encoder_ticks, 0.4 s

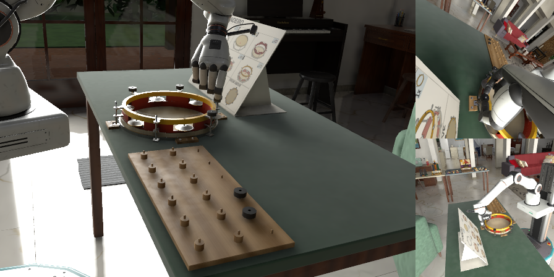R joints -5 55 63 -60 114 109, 669 -45 55, -1 0 -100, -72 -69 1, 6, tips 20 47 154, 27 85 156, 9 64 89, -15 61 79, -31 60 72. Torso joints 489. Base. Camera -146 -936 426, 61 69 -38, 76 -64 6
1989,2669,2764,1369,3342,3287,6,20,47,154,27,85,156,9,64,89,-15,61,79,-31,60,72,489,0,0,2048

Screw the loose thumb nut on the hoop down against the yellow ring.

2001,2700,2707,1370,3415,3305,0,26,55,150,27,78,153,9,64,89,-15,62,79,-31,60,72,489,0,0,2048
